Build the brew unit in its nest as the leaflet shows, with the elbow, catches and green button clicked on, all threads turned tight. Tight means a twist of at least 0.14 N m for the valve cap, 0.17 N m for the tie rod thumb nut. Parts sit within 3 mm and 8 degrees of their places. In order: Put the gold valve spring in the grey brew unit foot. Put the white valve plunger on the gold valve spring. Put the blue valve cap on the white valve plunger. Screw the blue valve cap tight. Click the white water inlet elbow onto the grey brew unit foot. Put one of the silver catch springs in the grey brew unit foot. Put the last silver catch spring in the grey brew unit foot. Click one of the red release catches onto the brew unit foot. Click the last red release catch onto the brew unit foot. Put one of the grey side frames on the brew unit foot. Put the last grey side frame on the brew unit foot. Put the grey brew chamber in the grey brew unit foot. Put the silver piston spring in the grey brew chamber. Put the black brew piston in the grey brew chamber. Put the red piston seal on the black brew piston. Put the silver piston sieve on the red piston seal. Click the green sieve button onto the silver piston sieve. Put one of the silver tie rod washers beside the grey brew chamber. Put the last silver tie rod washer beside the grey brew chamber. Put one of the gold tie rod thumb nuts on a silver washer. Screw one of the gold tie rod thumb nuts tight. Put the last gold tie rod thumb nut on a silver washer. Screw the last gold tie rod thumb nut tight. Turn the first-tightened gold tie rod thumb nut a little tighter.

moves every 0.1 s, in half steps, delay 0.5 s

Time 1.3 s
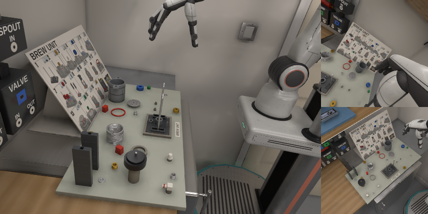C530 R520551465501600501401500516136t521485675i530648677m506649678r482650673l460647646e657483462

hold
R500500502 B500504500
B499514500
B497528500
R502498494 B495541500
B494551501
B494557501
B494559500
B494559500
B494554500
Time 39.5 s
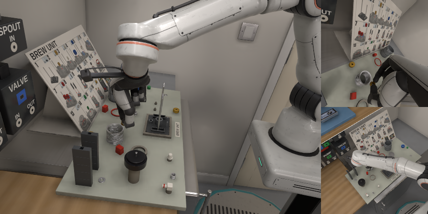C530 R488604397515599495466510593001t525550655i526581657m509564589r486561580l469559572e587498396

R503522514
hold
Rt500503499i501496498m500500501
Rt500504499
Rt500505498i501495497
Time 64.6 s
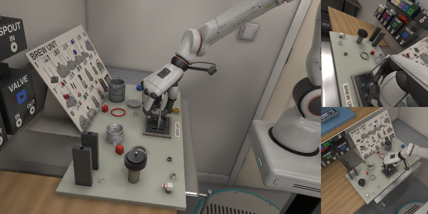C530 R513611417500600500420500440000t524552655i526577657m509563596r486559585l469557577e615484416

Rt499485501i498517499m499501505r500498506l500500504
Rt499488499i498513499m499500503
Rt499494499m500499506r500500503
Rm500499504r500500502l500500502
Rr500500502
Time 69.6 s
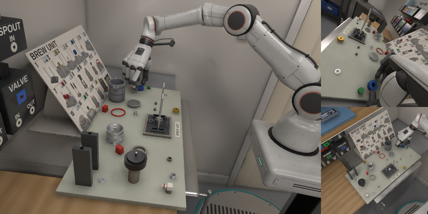C530 R491619487501600500461500408026t523533655i524599656m509562605r486557594l470556584e576526458

Rt501506500i501495500
Ri501494500
Ri501494500
Rt500501500i500495500
Rt500498499i500499499
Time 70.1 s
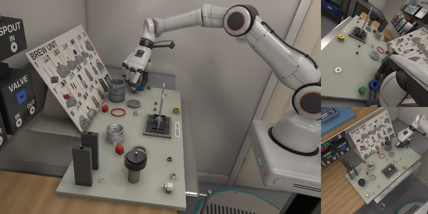C530 R491619487501600500461500408022t524537655i524597657m509562605r486557594l470556584e576526458

Rt500501498i500498498m500500498r500501497l500500498
R502496500t500504498i501496498m500500495r500500496l501500496
R502480500r500500496
R502456498500502500500t501506499i501495499m500500495r500500496l501501496
R504428492500508500500m500500496r500500496l501501496
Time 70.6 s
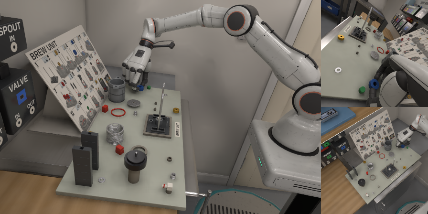C530 R491619487501600500461500408017t524539655i524592657m509562605r486557594l470556584e576526458

R507410482500514500500m500500496r500500496
R516410453500516500500t500505499i500494498m500500496r500501496l500501497
R524426425500518500500m500500496r500501496l500501497
R531438404500518500500m500500496r500501496l500501497
R535442396500518500500i501495498m500500496r499501497l500501497
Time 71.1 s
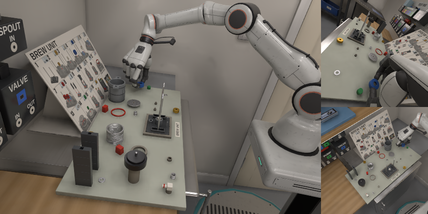C530 R492611487501600500459500409015t524540654i525591657m509562598r486557588l470557579e578522456

R535446396500516500500
R535446396498516500500m500502498r499502498l500501498
R533446398498518500500
R533446398498518500500
R533446398498516500500m500500499r500502499
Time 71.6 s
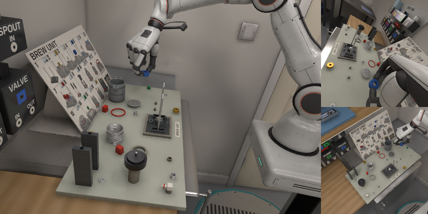C530 R498591467501600501444501417015t524540654i525590657m509562592r486558582l470558574e593499440

R535448396498516500500
R535464396498516498500
R533490402498516498500
R525540429498512500500
R514588463
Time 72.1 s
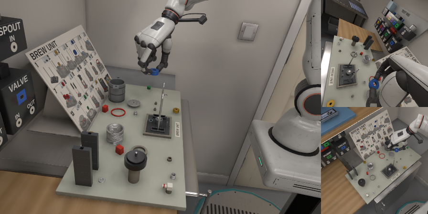C530 R506577439500600501431501428016t524540654i525590657m509564590r486560580l469559572e614485421

R506614490498502500500
R502612500
R502598502
R500582504
R500558504
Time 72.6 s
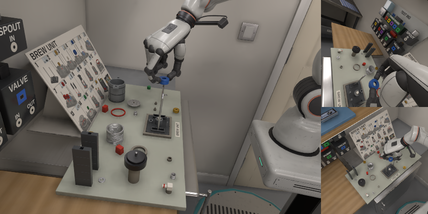C530 R513582417501600501423501437016t524540654i525590657m509564589r486561579l469559572e628482413

R502538504
R502518502
R502506502
hold
hold
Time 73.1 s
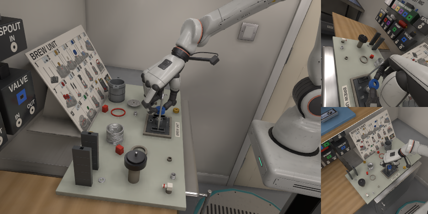C530 R513606416501600500423501437016t524540654i525590657m509564589r486561580l469559572e617484416

hold
hold
hold
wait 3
R500500502
hold
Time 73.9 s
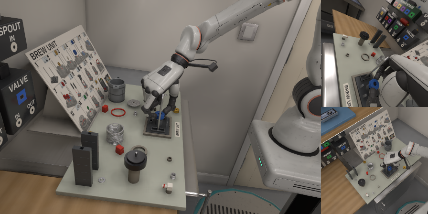C530 R513608417501600500423500437016t524540654i525590657m509564589r486561580l469559572e615484416

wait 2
R504498502
R506500502502500498500
R506502502
R502504502
R502506502
R502504500
R500504500
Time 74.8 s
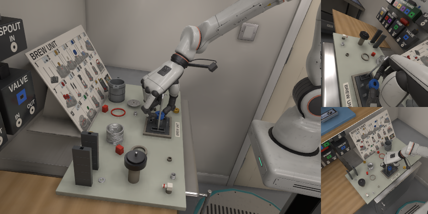C530 R514609417501600500423501437016t524540654i525590657m509564589r486561580l469559572e615484416

hold
R500502500
hold
R500500500
R500502500
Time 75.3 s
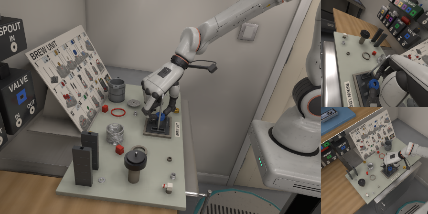C530 R514610417502600501423502437016t524540654i525590657m509564589r486561580l469559572e614484417

hold
R502502500
hold
hold
Rt500504499i500496499
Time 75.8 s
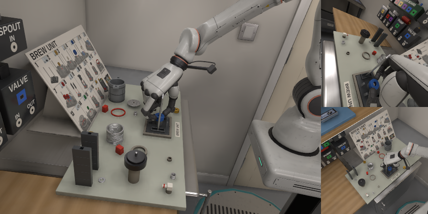C530 R513611417502600501423502437016t524540654i525590657m509564589r486561580l469559572e614484417

Rt500501500i500499500
Rt500499500i500501500
Rt500499500i500501500
Rt500498500i500502500
Rt500498500i500502500
Rt499496500i499504500
Ri499504500m500499503r500499502l500499502
Rt500499500m500499508r500496505l501496504
Rt500501500m500497510r500497509l500499506
Rm500499510r500499506l501499504
R502498500504506494500m500500508r500500504l501499508
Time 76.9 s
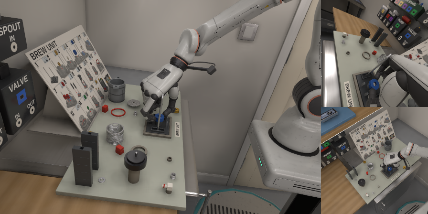C530 R513611417502600501423502437021t524537655i524594657m509564589r486561580l469559572e613485417

R500494498509512488500m500501506r500500503l501499506
R498492498511516485500r500500503l500499505
R498492498511516485500r500500503l500500502
R500494500r500500503
R500496500504502498500r500500503
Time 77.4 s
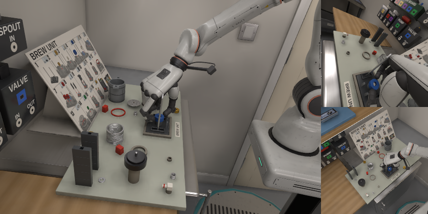C530 R513612417504600502421504438022t524536655i524597657m509561602r486558588l470556579e614484417

hold
R502498500
hold
hold
Rt500503500i500497500
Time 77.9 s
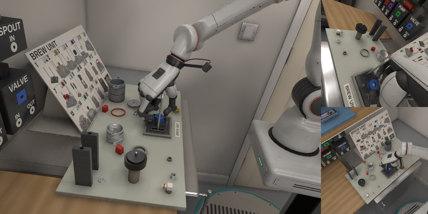C530 R513610417514599508417516447022t524536655i524597657m509562605r486557593l469555584e613484415

Rt501505500i501494500
hold
Rt500503500i501494500
Rt500502500i501494500
Rt499497500i500498500
Rt500499499i500498498r500500499
Rt500502498i500496497m500500496r500500496l501501497
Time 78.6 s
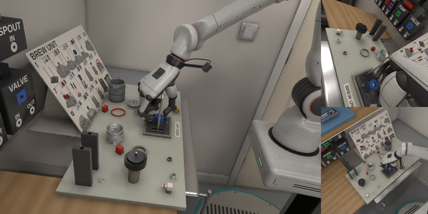C530 R513610417514599509417516447017t524539655i524593657m509562605r486557594l469555584e614484415

Rt501504498i501495497m500500495l501501496
Rt500506499i501494498r500500496
Rm500500495r500500496l501501496
Rm500500496r500500496
Rm500500496r500501496l501501497
Rm500500496r500501496l500501497
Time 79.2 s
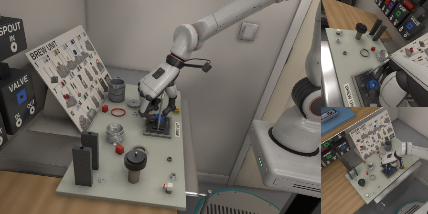C530 R513610417514599509417516447014t524540654i525589656m509562603r486557591l470556583e614484415

Rm500500496r499501496l500501497
Rm500500496r499501496l500501497
Rm500501496r499501497l500501497
hold
Rm500502498r500502498l500501499
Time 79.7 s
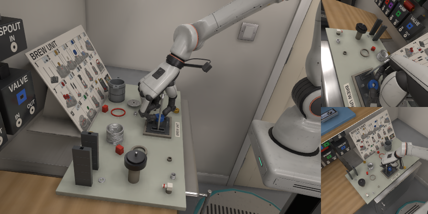C530 R513610417514599509417517447014t524540655i525589656m509562596r486558585l470557577e614484415

hold
hold
hold
hold
hold
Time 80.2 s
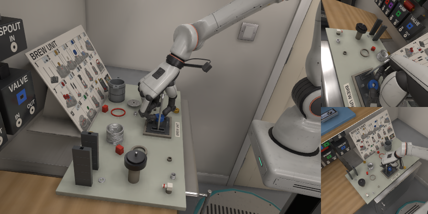C530 R513610417514599509417517447015t524540655i525589656m509564589r486560580l469560573e614484415

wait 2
Rt500502499i500498499m500500502r500499501l500500501
Rt500496500i500504500m500500503r500499503l500499502
Rt498496500i502505500m500499504r500499504l501499503
Rt492497500i507503500m500499504l501499503
Rt487501500i513498500r500500503l501500503
Rt484505500i515494500m500500503
Rt489507500i511493500r500500502
Rt496508500i503493499m500500502l500499501
Rt503509499i497492498r500499502
Rt506509499i495492498m500500501l501500501
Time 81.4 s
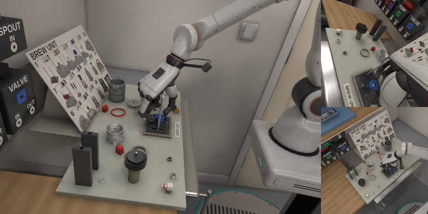C530 R513610417514599509417516447020t519537655i530593656m509563594r486559584l469559576e614484415

Rt506505499i496495498l501500501
Rt506504499i495496498m500500501
Rt508503498i495496497
Rt509503498i494497498l500500501
Rt510503497i493497497m500500501r500500501
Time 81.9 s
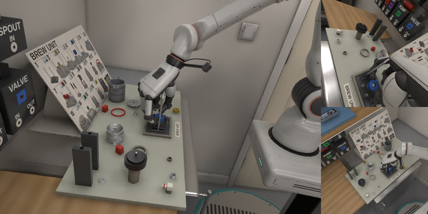C530 R513610417514599509417516447005t507547655i541583656m509563597r486558587l469558578e614484415

Rt510504497i492497497
Rt510505497i493496497
Rt509505497i494495497
Rt507506498
Rt503498500i497501500
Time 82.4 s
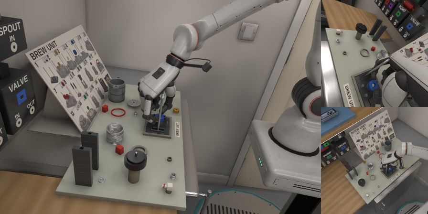C530 R513610417514599509417516447010t512543656i536585657m509563598r486558588l469558579e614484415

Rt502496500i499505500
Rt501495499
Rt496497500i505503500
Rt489500500i511499500
Rt484505500i515495500
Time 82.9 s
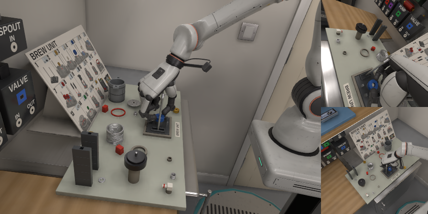C530 R513610417514599509417516447014t522541655i526588656m509563599r486558589l469558580e614484415

Rt486507500i513494500
Rt493507500i506493500
Rt501508500i499493499
Rt505509499i495492498
Rt506506499i495494498
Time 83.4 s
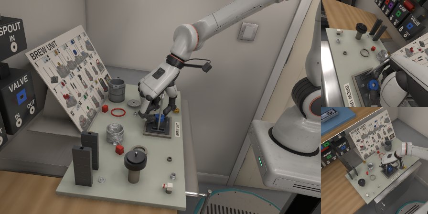C530 R513610417514599509417516447019t516537655i533592657m509563599r486558589l469558580e614484415

Rt506504499
Rt507504498i495496497
Rt508503497i494496497
Rt509503497i493497497
Rt510504497i493496497
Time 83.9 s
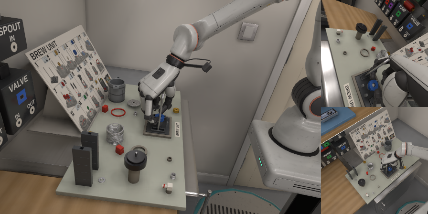C530 R513610417514599509417516447005t507547655i540583656m509563599r486558589l469558580e614484415

Rt510505497i493496497
Rt510506497i494495497
Rt508506497i495495497
Rt504499500i497501500
Rt502497500i499503500
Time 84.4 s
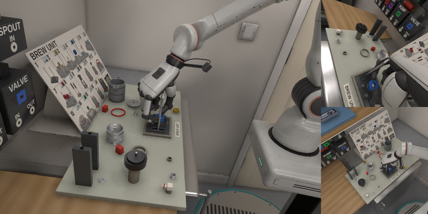C530 R513610417514599509417516447011t514542656i534586657m509563599r486558589l469558580e614484415

Rt501495500i500505500
Rt498496500i503504500
Rt491499500i508501500
Rt485503500i513497500
Rt484506500i514494500
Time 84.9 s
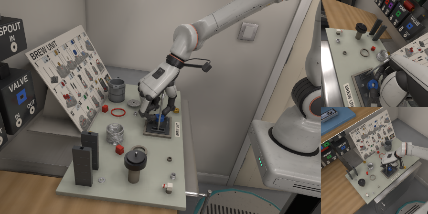C530 R513610417514599509417516447014t523540655i525589656m509563599r486558589l469558580e614484415

Rt490507500i509493500
Rt498508499i502493499
Rt504509499i496492498
Rt506508498i495492497
Rt506504499i496495498
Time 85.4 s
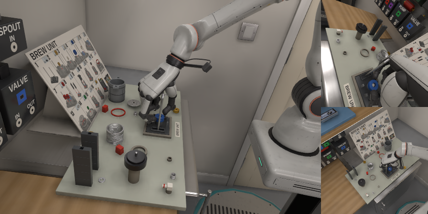C530 R513610417514599509417516447018t512538655i536591657m509563599r486558589l469558580e614484415

Rt507503499i496496498
Rt508503499i495496498
Rt509503498i494497498
Rt510503497i493497497
Rt511504497i493497497
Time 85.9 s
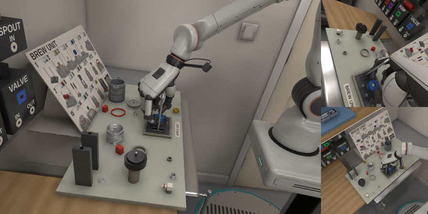C530 R513610417514599509417516447005t507547655i540583656m509563599r486558589l469558580e614484415

Rt510505497i493496497
Rt509506497i494495498
Rt507506497
Rt503498499i498502500
Rt501495500i499505500
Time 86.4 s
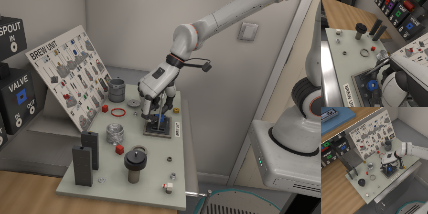C530 R513610417514599509417516447011t515542656i533586657m509563599r486558589l469558580e614484415

Rt500495500i501505500
Rt494497500i506503500
Rt488502500i512499500
Rt484506500i515495500
Rt487507500i511493500
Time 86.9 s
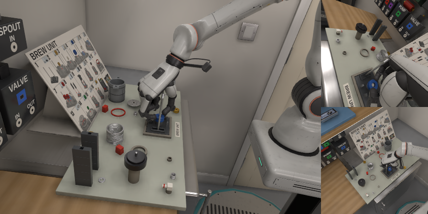C530 R513610417514599509417516447014t524540655i525589656m509563599r486558589l469558580e614484415

Rt495507500i505493500
Rt502508499i498492498
Rt505509499i495492498
Rt506506499
Rt506504499i496496498
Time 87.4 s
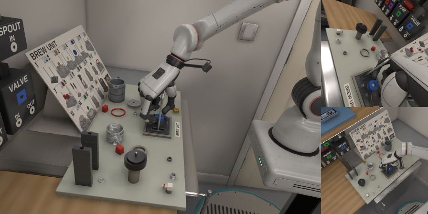C530 R513610417514599509417516447015t509540655i539589657m509563599r486558589l469558580e614484415

Rt507503498i495496497
Rt508503498i494497498
Rt509503497i493497497
Rt511503497i493497497
Rt510504497i493496497
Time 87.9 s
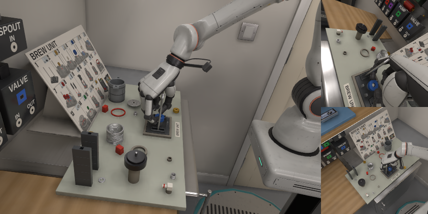C530 R513610417514599509417516447005t508547655i540583657m509563599r486558589l469558580e614484415

Rt510505498i494496498
Rt508506498
Rt504499499i497501500
Rt502496499i499504500
Rt501495499i499506500
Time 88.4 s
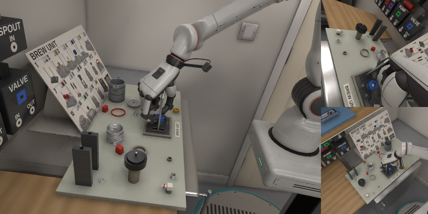C530 R513610417514599509417516447012t517542655i531587656m509563599r486558589l469558580e614484415

Rt496496500i503504500
Rt490500500i509500500
Rt485504500i515496500
Rt485507500i514493500
Rt492507500i508493500
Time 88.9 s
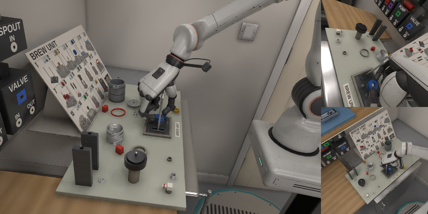C530 R513610417514599509417516447017t524539655i525590656m509563599r486558589l469558580e614484415

Rt499508500i500493499
Rt505509499i496492498
Rt506508499i495492498
Rt506504499i496495498
Rt507503499i495496498
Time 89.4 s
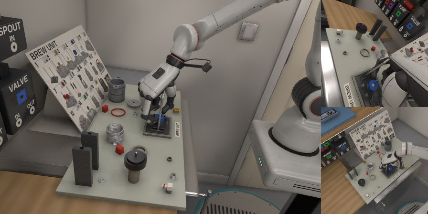C530 R513610417514599509417516447013t507541655i542588657m509563599r486558589l469558580e614484415

Rt508503498i494497497
Rt509503497i493497497
Rt510503497i493497497
Rt510504497i493496497
Rt510505497i494496497
